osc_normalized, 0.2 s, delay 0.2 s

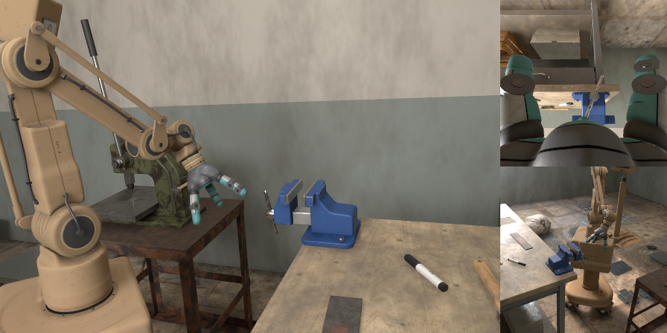R 415 64 977, 34 -34 -88, 92 30 24, 133, tips 0 -80 120, 70 40 120, -73 42 117. Camera 76 -1002 1361, 37 89 -25, 91 -40 -7

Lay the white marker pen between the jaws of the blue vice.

[0.035, -0.047, 0.042, 0.000, 0.000, -0.029, -1.00, 0.000, 0.012, 0.000, -0.006, -0.006, 0.000, 0.010, -0.011, 0.006]
